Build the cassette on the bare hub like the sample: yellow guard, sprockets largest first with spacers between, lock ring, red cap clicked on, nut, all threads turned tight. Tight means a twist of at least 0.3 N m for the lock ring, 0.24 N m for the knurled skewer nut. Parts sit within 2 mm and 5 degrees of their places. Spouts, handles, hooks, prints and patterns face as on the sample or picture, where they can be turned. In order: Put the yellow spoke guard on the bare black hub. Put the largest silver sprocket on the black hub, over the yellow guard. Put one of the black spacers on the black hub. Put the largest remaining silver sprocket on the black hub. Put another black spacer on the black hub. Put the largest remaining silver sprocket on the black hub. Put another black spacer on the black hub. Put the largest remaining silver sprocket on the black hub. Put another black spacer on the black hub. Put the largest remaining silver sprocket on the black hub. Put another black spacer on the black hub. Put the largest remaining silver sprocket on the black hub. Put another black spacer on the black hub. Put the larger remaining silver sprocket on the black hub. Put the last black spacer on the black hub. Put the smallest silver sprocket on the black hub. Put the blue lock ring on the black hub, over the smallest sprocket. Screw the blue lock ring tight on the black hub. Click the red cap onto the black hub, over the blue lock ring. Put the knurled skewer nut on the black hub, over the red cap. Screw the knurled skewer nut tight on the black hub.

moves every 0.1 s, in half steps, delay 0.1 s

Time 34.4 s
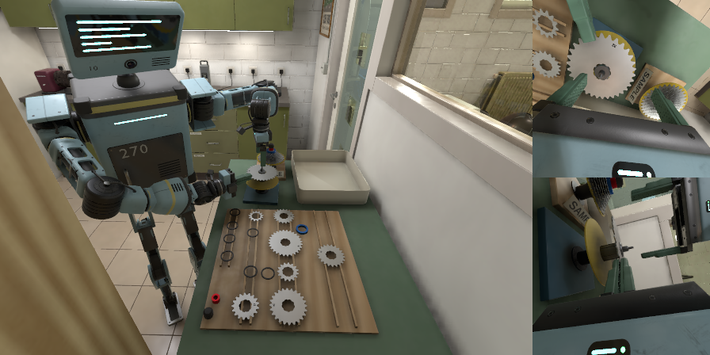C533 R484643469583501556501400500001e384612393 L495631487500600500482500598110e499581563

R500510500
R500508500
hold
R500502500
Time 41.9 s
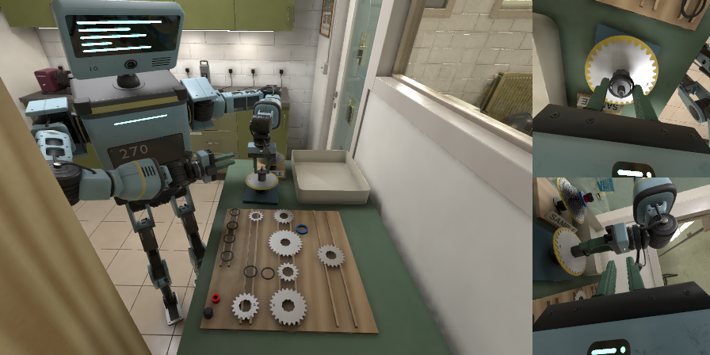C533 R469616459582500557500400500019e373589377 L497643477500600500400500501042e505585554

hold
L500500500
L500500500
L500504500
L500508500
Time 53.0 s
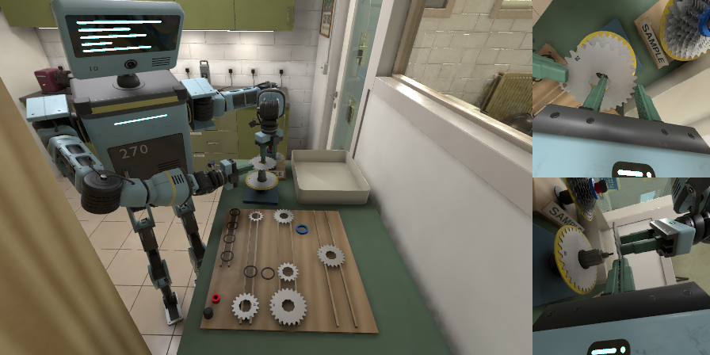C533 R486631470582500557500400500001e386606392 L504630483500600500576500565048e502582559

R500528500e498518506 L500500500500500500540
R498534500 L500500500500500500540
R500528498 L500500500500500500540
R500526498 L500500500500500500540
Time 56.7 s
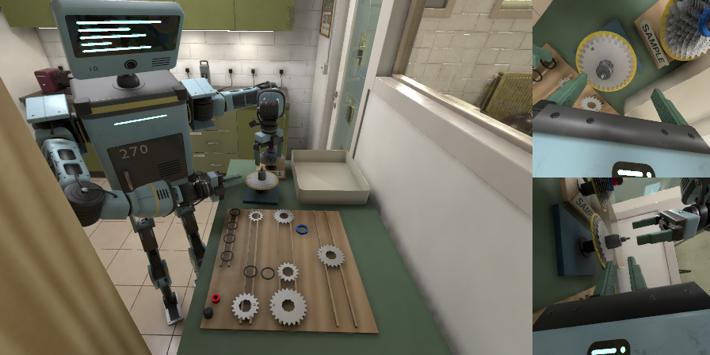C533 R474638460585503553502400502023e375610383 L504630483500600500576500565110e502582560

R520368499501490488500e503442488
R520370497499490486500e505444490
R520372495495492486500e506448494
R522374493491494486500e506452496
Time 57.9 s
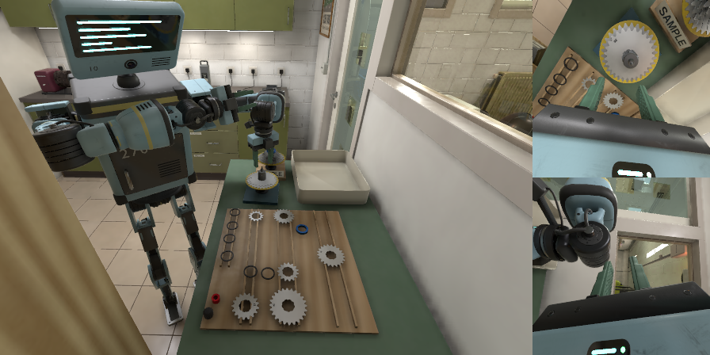C533 R491557459580496560476406526030e381568385 L496627466500600500588500547054e510586543

R530376528477512487500 L420530420498544500500
R530380534477514487500 L428562422500544500500
R524408529483512491500 L434582431500544502500
R513454515492506494500 L437586443498542502500
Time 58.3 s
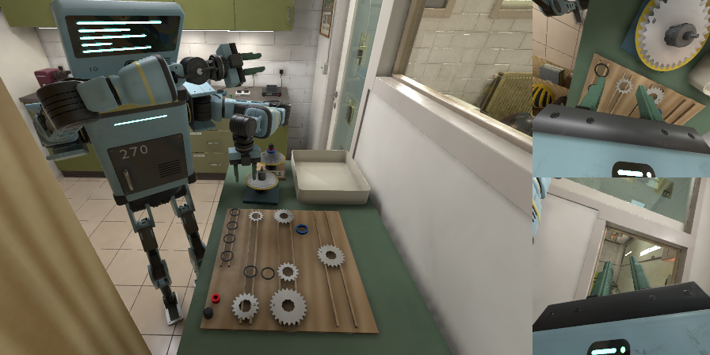C533 R497531466584498554471415543030e384547398 L480635448500600501599500516054e515592518

R504488500 L460556468498526500500
L485520489
L500500500
hold
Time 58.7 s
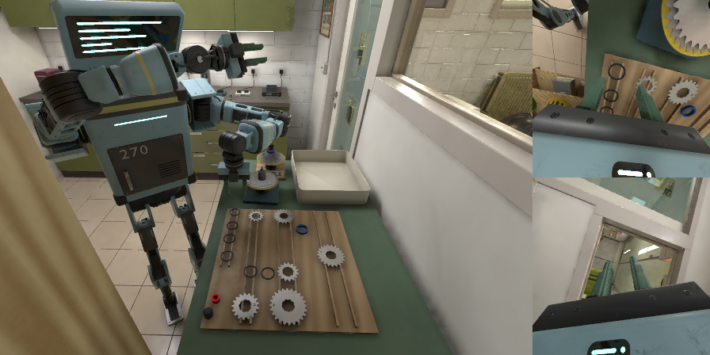C533 R498527466585498553470416545030e384543402 L473645442500600500600500500054e513599507

hold
R500502498
L500500498
L502500498
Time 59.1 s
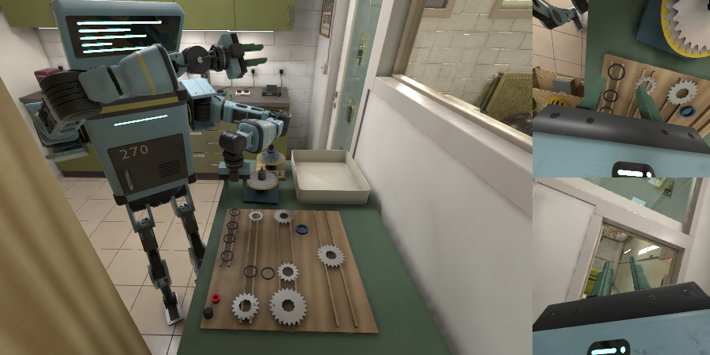C533 R498528466585498553470416545030e384543402 L473645442500600500600500501054e513599507

hold
hold
hold
L500478500
L500452500
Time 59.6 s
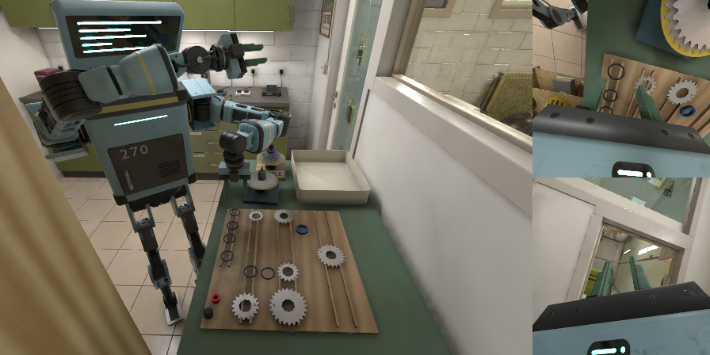C533 R498528466585498553470416545030e384543402 L473645442500600500600500501054e513599507

L498428498
L494430496e501464484
L492474492
L490532493502502500500
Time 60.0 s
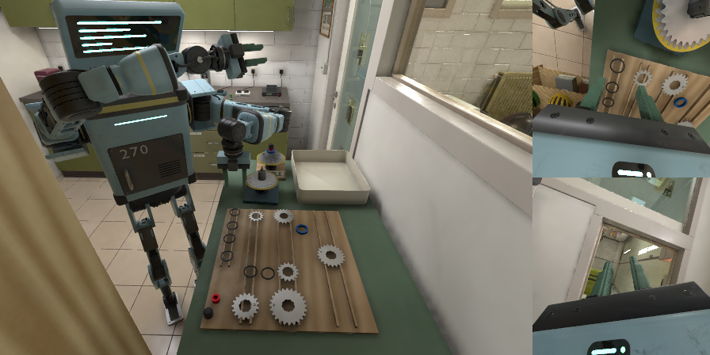C533 R498528466585498553470416545030e384543402 L473632442500600500600500501054e514593505

L490578495502504502500
L494594496
L496592498
L498580500
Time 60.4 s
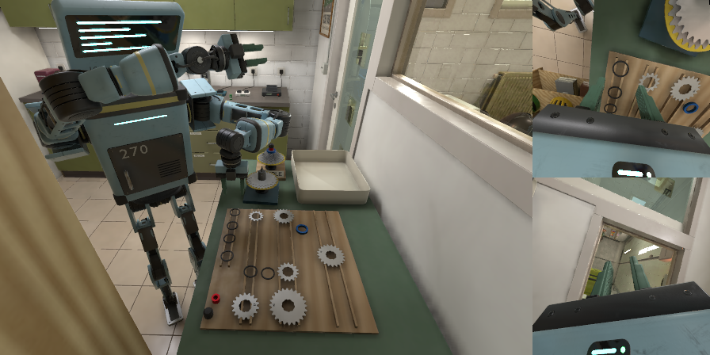C533 R498528466585498553470416545030e384543402 L471645440499600501600501499054e513599504

L498560500
L498542500
L500522500
hold
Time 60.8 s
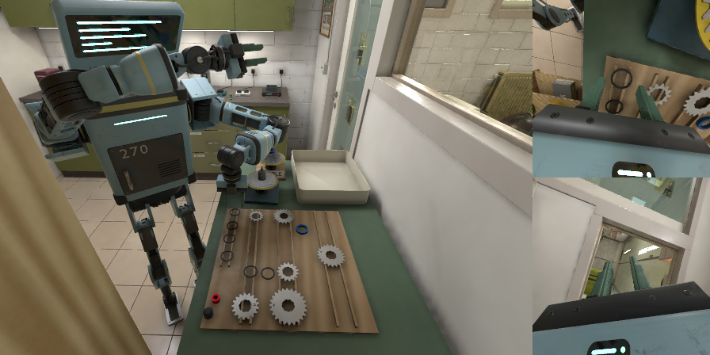C533 R498528466585498553470416545030e384543402 L470659440500600501600500499054e512605505

hold
hold
hold
L500516498
L502532498
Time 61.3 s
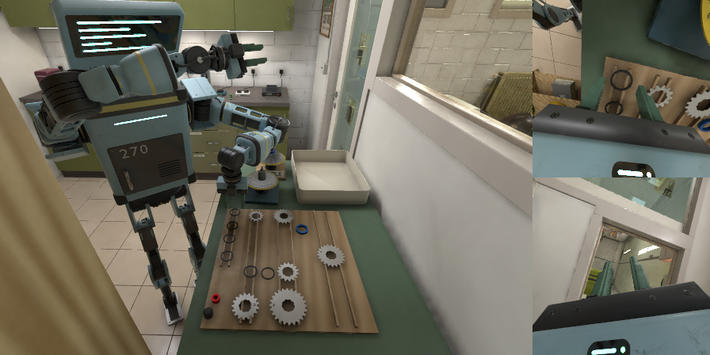C533 R498528466585498553470416545030e384543402 L471660440500600500600500499054e511606505

L500532498
L500520498
L500512500
L502506500498500500480
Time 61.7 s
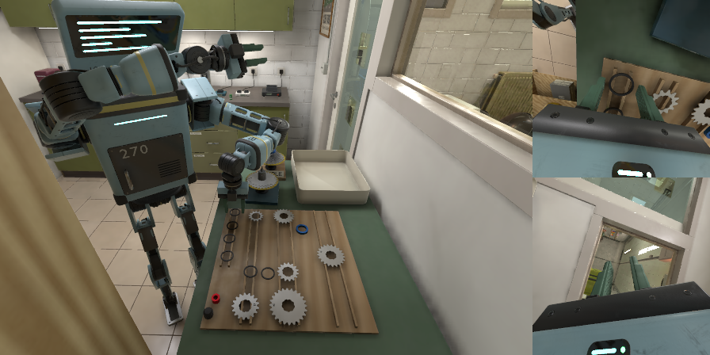C533 R498528466585498553470416545030e384543402 L471665440500600501600500499054e511608505

L500502500
hold
hold
hold
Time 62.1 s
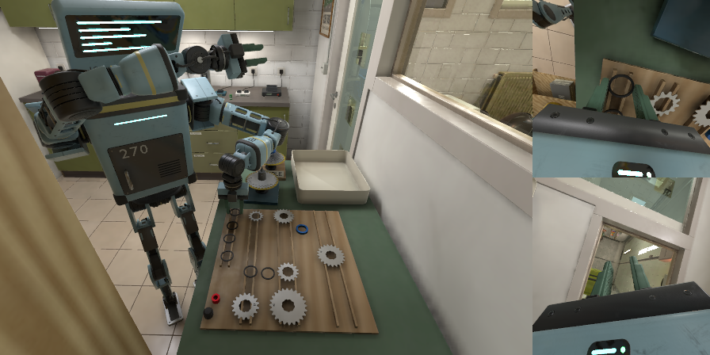C533 R498528466585498553470416545030e384543402 L471666440500600500600500499042e511608506

hold
L500472500
L504440502500498500500
L515412509500486500500
L525400521502472500500
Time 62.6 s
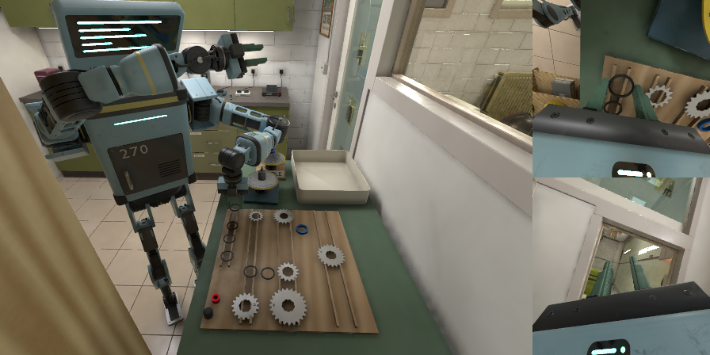C533 R498528466585498553470416545030e384543402 L471658440500600499600500501042e512605506

L540392534502458500500e512442541
L552390545502444500500e511438557
L549402559500438500500
L544424572500438500500
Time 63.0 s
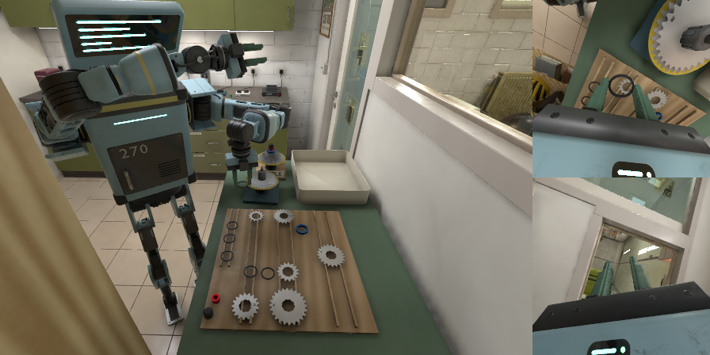C533 R498528466585498553470416545030e384544402 L481632450500600500592501540042e514591519

L558456575502436500500
L570488574502436500500
L561508587502438500500
L541518594500444500500
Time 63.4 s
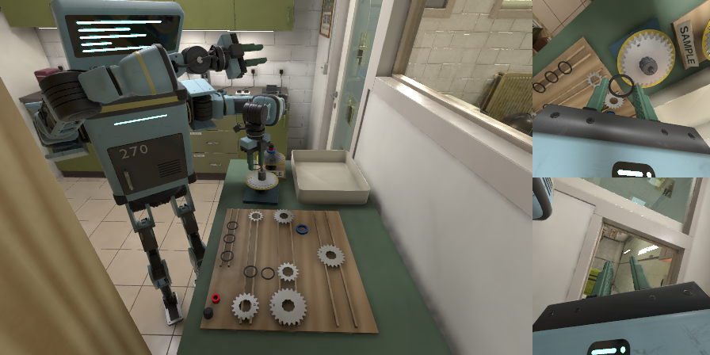C533 R498528466585498553470416545030e384543402 L493627465500600500567500574042e512587535

L520534567500466500500
L508548532
L502548508
L502538500
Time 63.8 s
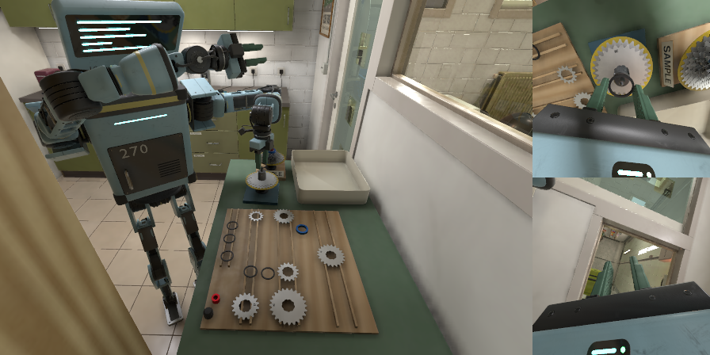C533 R498528467585498553470416545030e384543402 L497635477499600500551500586042e506584553

L500522500
hold
hold
hold
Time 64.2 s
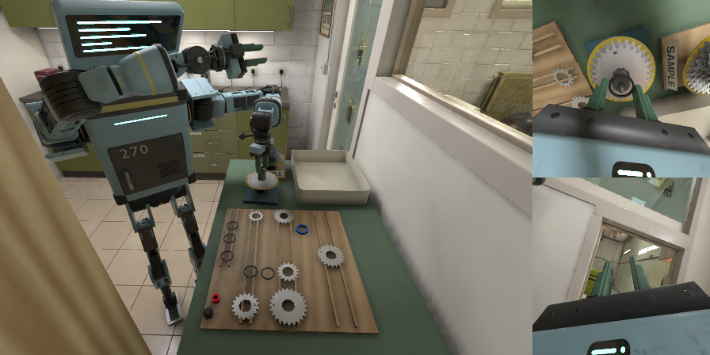C533 R498528466585498553470416545030e384543402 L497639477500600500551500586042e505585553

L500502500
L500504500
L500510500
L500514500
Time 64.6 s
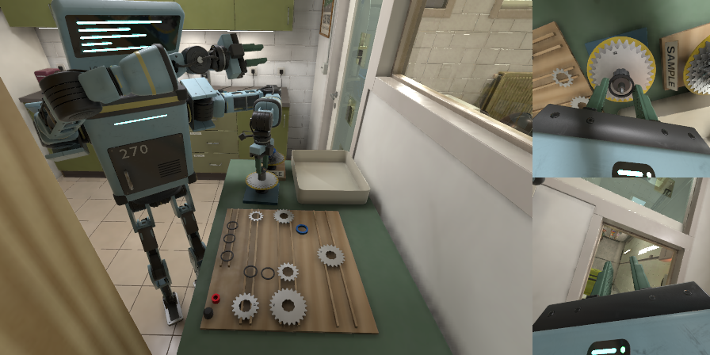C533 R498528466585498553470416545030e384543402 L497640477499600500551500586042e505585553

L500516500
L500516500
L500510500
hold
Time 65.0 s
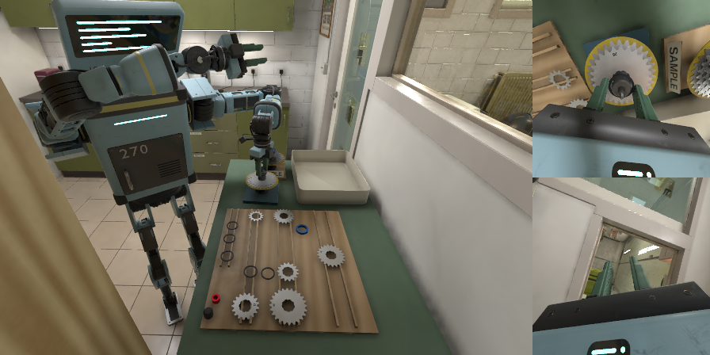C533 R498528466585498553470416545030e384543402 L497643477500600500551500586042e505585553

hold
L502502500
hold
hold
hold
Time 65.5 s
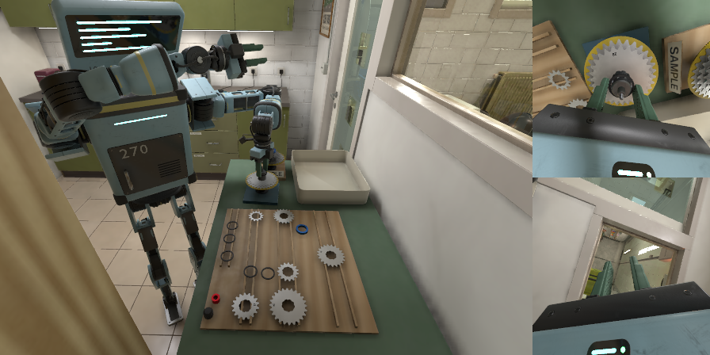C533 R498528466585498553470416545030e384543402 L497643477500600500551500586042e505585553

L500502500
L500506500
L500510500
L500512500
L500512500
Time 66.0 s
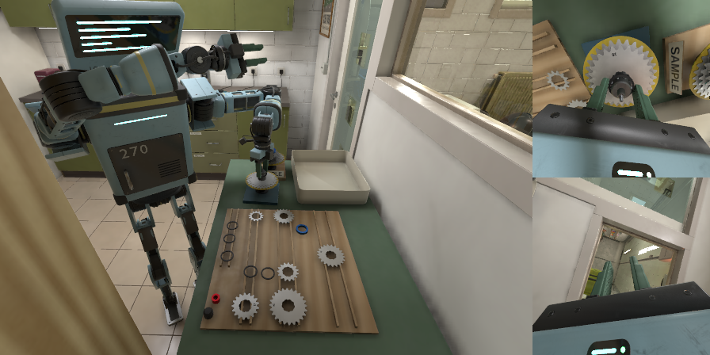C533 R498528466585498553470416545030e384543402 L497645477500600500551500586042e505586553

L500512500
L500510500
L500510500
L500512500
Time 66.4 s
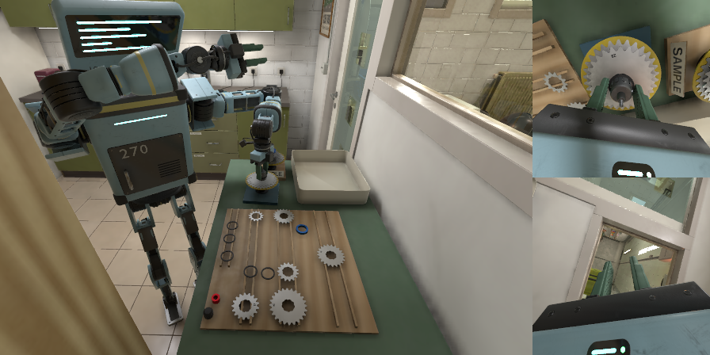C533 R498528466585498553470416545030e384543402 L497647477500600500551500586042e505586553

L500512500
L500512500500500500510
hold
hold
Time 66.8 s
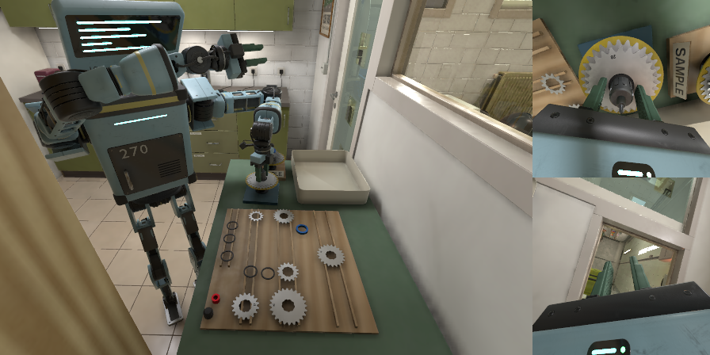C533 R498528466585498553470416545030e384543402 L497650477500600500551500586052e506586553

hold
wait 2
L500478500
L500452500
L500432500
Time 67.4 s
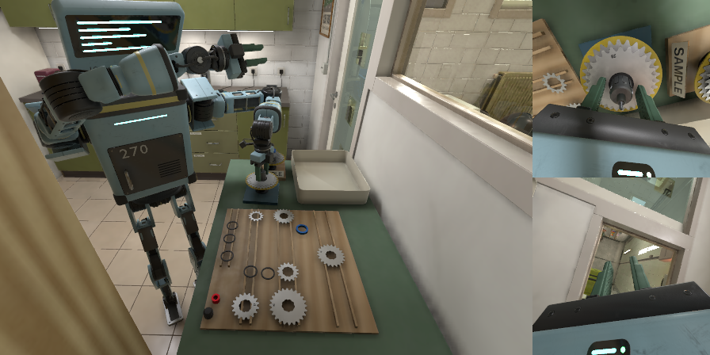C533 R498528466585498553470416545030e384543402 L497646477500600500551500586052e506586553

L502424498500498500513
L503424482500492500500
L506432460500480500540
L512458425500462500500e534510416
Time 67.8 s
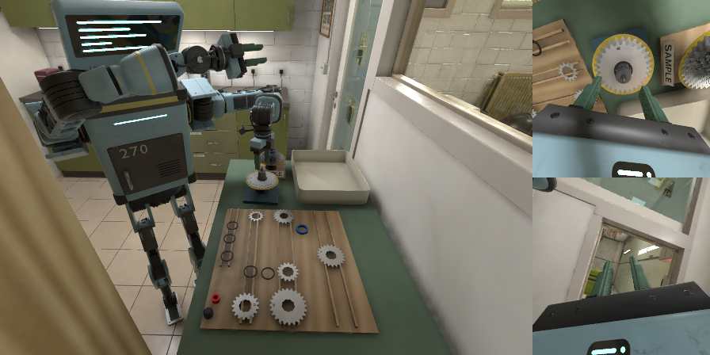C533 R498528467585498553470416545030e384543402 L497630475500600500547501588071e506585552

L519484401500446500531
L525498399500446500500
L527502412500454500500
L527500436500466498500
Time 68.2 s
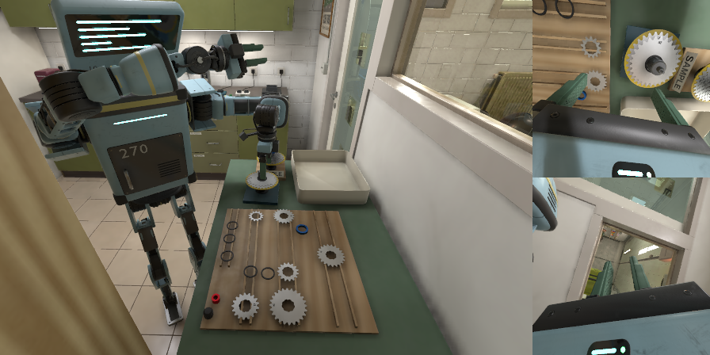C533 R498528466585498552470416545030e384543402 L502627453499600500509500600110e514588528

L520500457500476498500
L511502479500488500500
hold
hold
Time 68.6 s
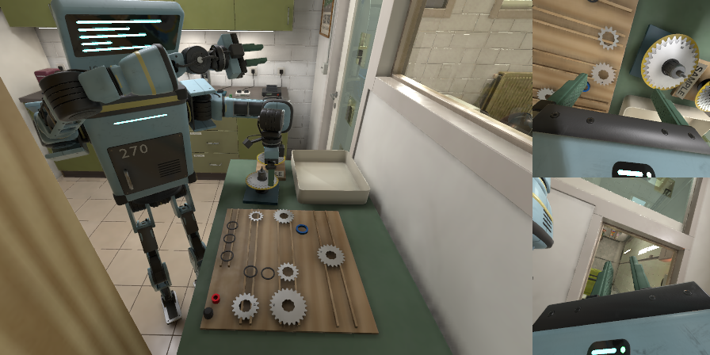C533 R498528466585498553470416545030e384543402 L505627447499600500498500600110e514589522

L500500500
hold
B504497501
B510491504
B516485507
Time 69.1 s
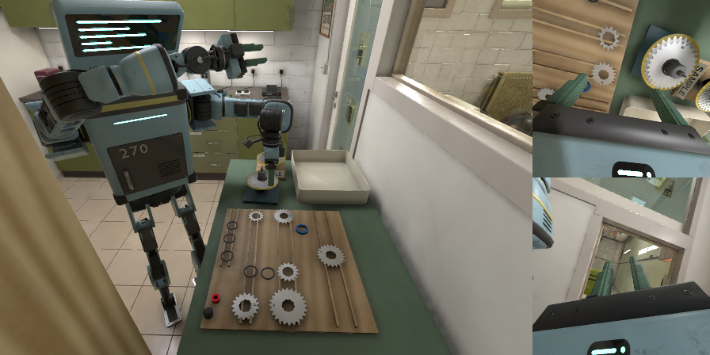C533 R498528466585498553470416545030e384543400 L505627447499600500498500600110e514589520

B522479510
B528474512
B533470514
B536468516
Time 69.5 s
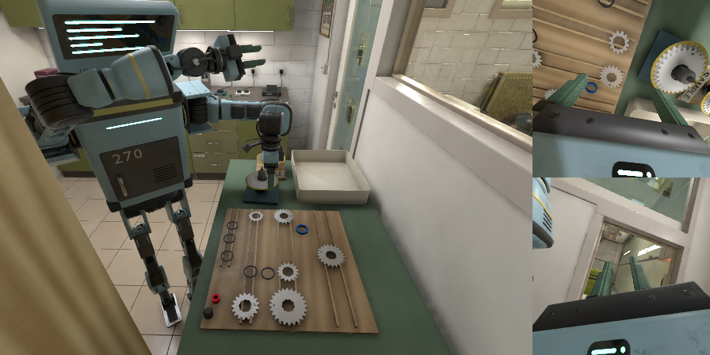C533 R496528457584498555469416544030e385543390 L504627438499600500495500600110e511589513

B537466517
B538465517
B538466516
B536467516
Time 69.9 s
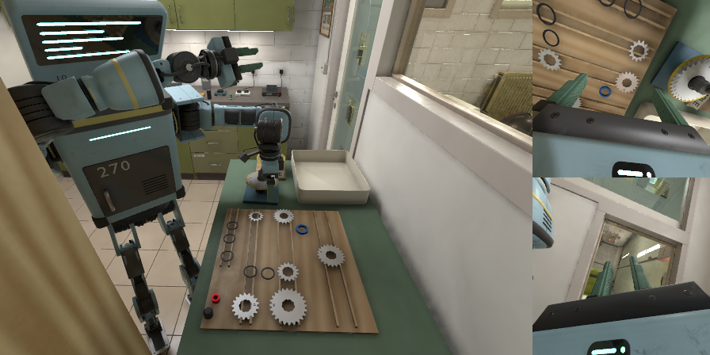C533 R494528439580498559467416542030e387543363 L503627421499600500490500599110e505589494

B533470515
B529473513
B524478510
B518484508
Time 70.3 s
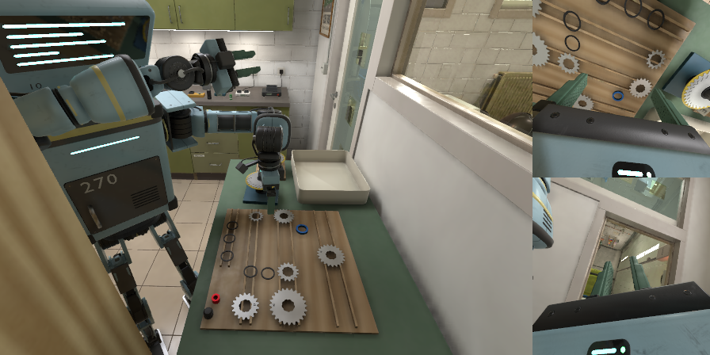C533 R493528427578498563465416541030e388543350 L503627409499600500486500599110e503589484

B512490505
hold
hold
hold
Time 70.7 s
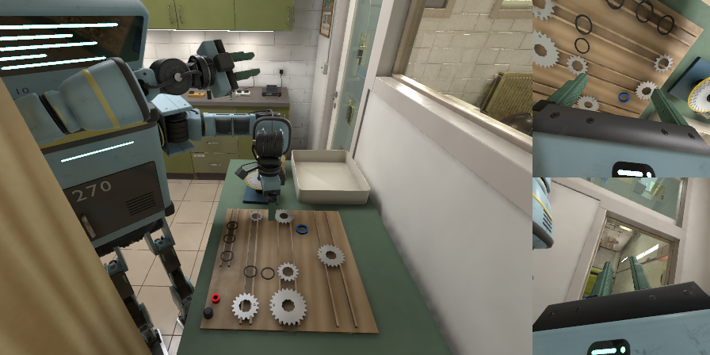C533 R493528421577498564464416540030e389543343 L503627403499600500485500599110e502589479

hold
hold
hold
hold
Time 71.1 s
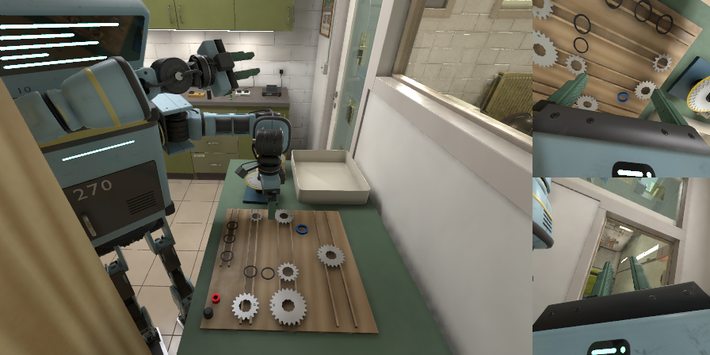C533 R493528422577498564464416541030e389543343 L503627404499600500485500599110e502589479

hold
L515500477500486500500
L531504448500470500500
L538512424500458498500
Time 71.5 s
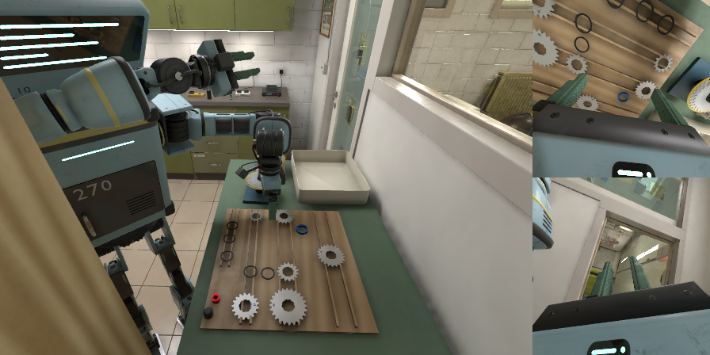C533 R493528423577498564464416541030e389543343 L505627401499600500478500597110e503590474

L535522410500448498500
L526536394500438498500
L520546381500432498500
L517552373500430498500
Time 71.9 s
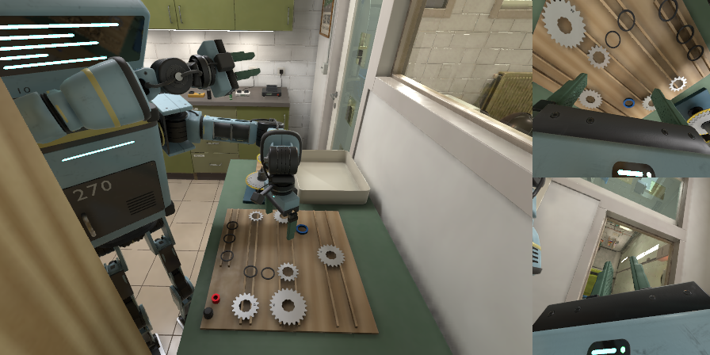C533 R493528422577498564464416541030e389543343 L512632381499600500441499580110e503594452

L519554375498430498500
L518554383498430498500
L516554395498432498500
L512562419498454498500
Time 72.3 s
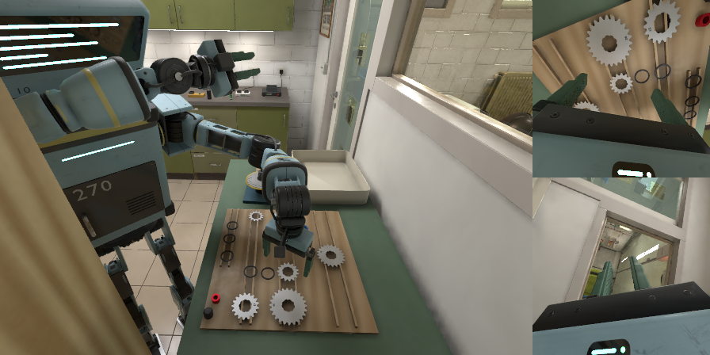C533 R493528422577498564464416541030e389543343 L515642358499600500411499546110e497596432

L507572448500478498500
L505568474500492498500
L501554490
L502528500
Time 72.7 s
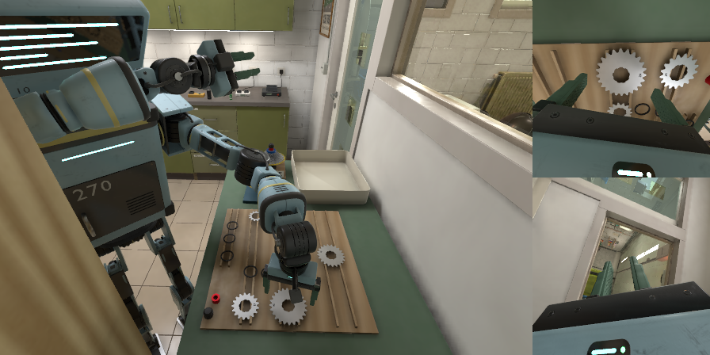C533 R493528422577498564464416541030e389543343 L517656346499600501403499525110e489600417

hold
L500500500
hold
hold
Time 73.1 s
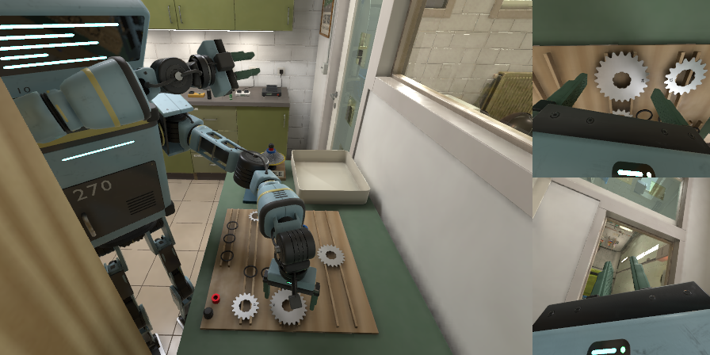C533 R493528422577498564464416541030e389543343 L517660346500600500403500525110e489602417

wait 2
L498498500
hold
L500500500
hold
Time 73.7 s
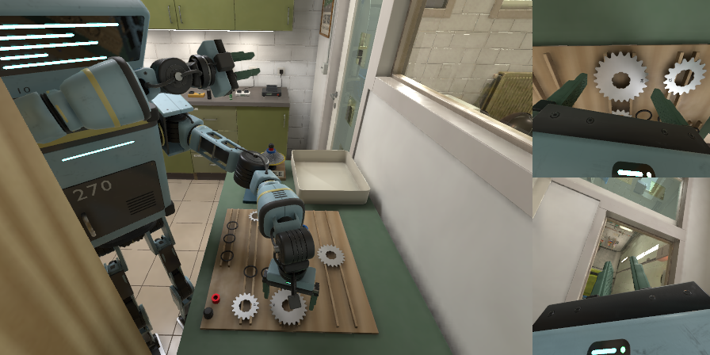C533 R493528422577498564464416541030e389543343 L517660346500600500403500525110e489602417

hold
L500516502500502500500
L498530504500504500500
L498532502
L500520500
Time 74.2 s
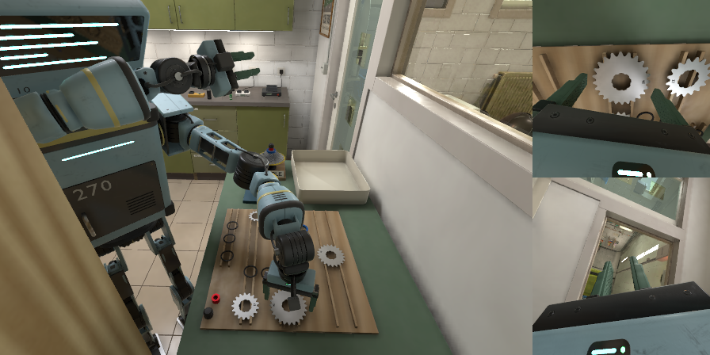C533 R493528422577498564464416541030e389543343 L517663346500600500404500526110e488603417

L500512500
L498508500500500500479
L500504500
hold
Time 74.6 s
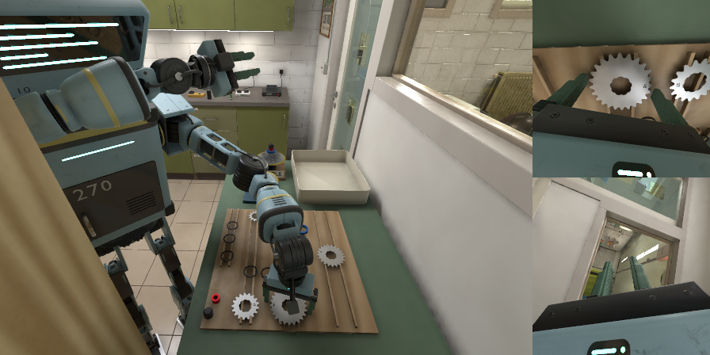C533 R493528422577498564464416541030e389543343 L517666346500600500404500527103e488605417

hold
hold
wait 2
L500470502
L500440508
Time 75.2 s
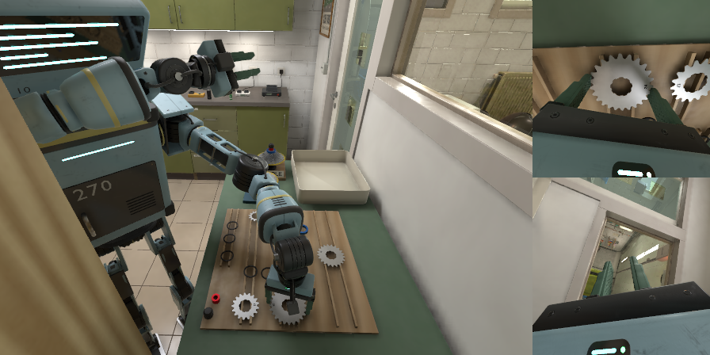C533 R493528422577498564464416541030e389543343 L517666346500600500404500526097e488605417

L496418532
L489418563500500500500
L489420591
L486430609500502502500
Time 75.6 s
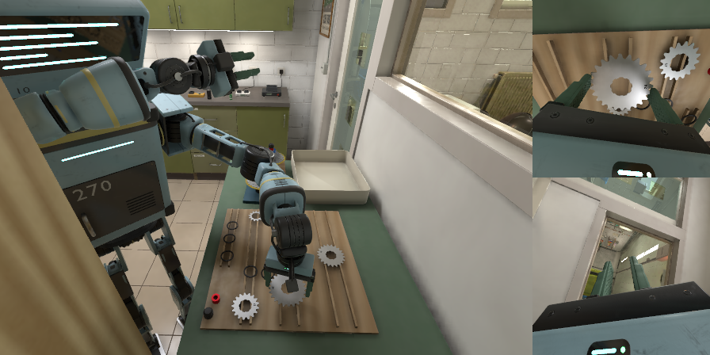C533 R493528422577498564464416541030e389543343 L516651353501600500404501527097e495600427

L482436619
L480436619502502502500
L481438623502502502500
L481444625
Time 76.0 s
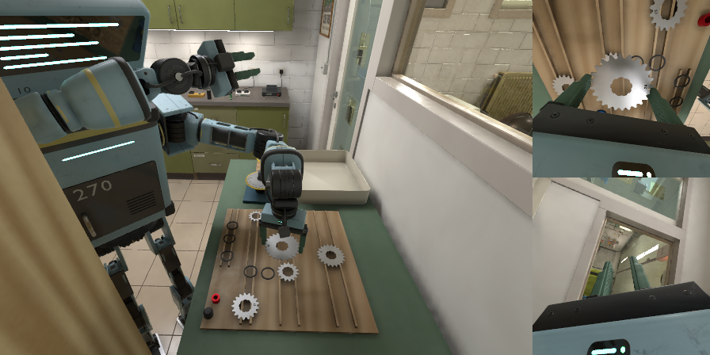C533 R493528422577498564464416541030e389544343 L512635380501600499404501528097e503594458

L481458631500502502500
L481470635
L481484637502502502500
L481494637502504502500
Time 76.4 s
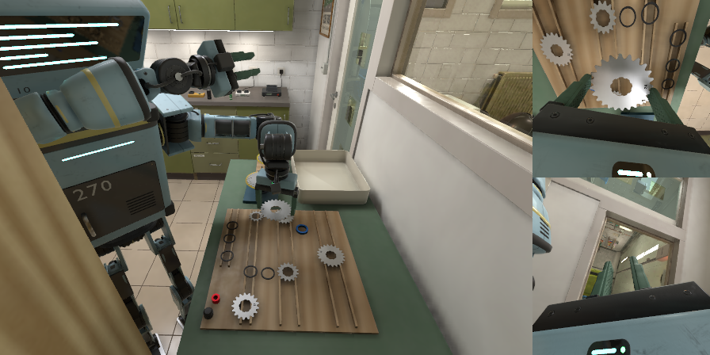C533 R493528422577498564464416541030e389544343 L508627408501600499404501530097e500590486

L483498639
L487500639
L489500639500502500500
L489500639e398454614
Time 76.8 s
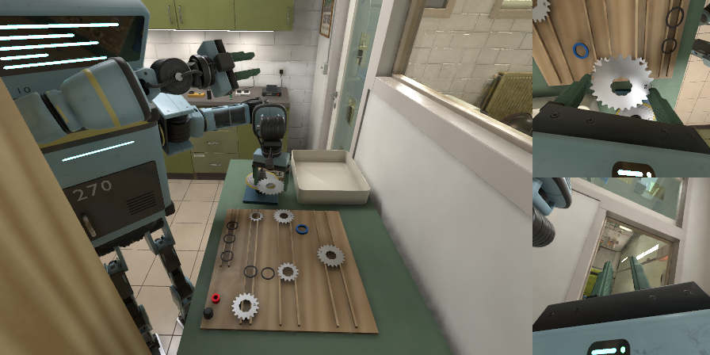C533 R493528422577498564464416541030e389544343 L505626434500600500405500531097e489584508

L485498637502502502500e389460602
L477500631502502502500e383466588
L472508618e384468572
L471522600500502500500e397478552
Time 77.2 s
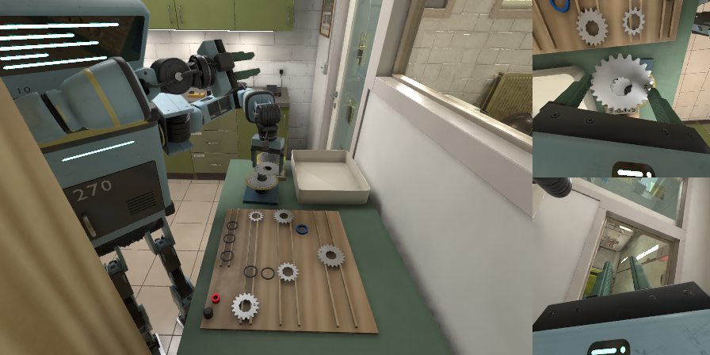C533 R493528422577498564464416541030e389543343 L501627463500600500406500533097e466575531

L479536561e433490530
L492544528e473498511
L498546506
L500540502
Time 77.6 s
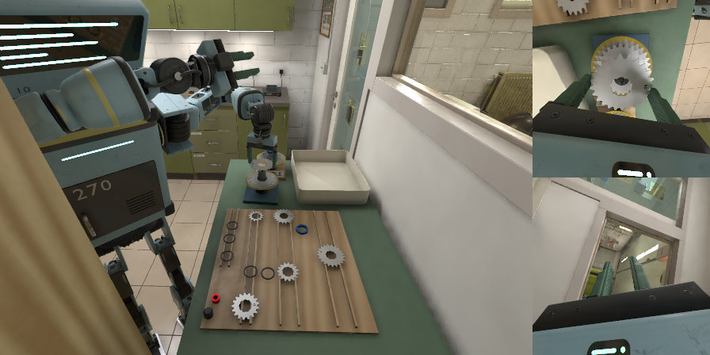C533 R493528422577498564464416541030e389544343 L497634477500600499406500534097e450572538

L500524500
hold
hold
hold
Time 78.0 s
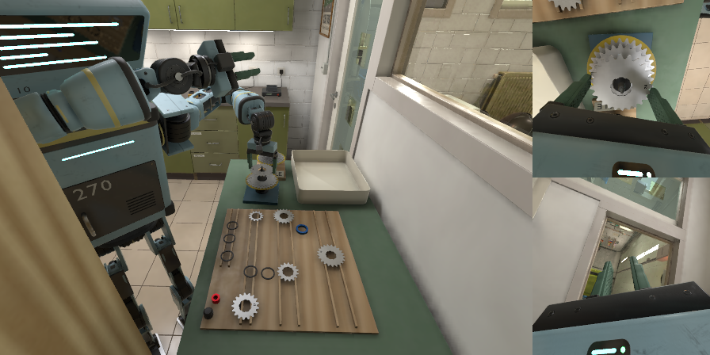C533 R493528422577498564464416541030e389543343 L497639477500600500406500534097e451572538

hold
L500502500
hold
L498506500
L498510500
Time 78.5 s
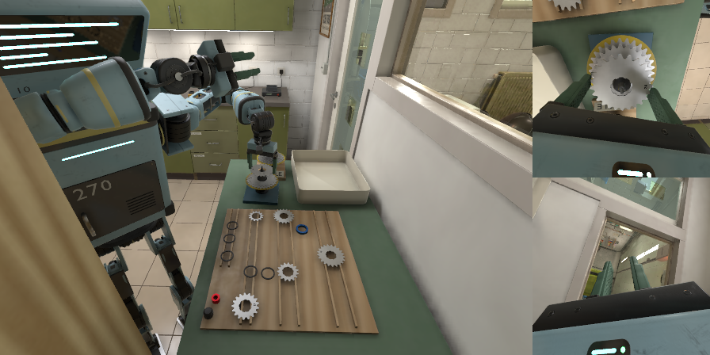C533 R493528422577498564464416541030e389543343 L497640477500600500406500534097e451572538

L500512500
L500510500
L500510500
L500512500
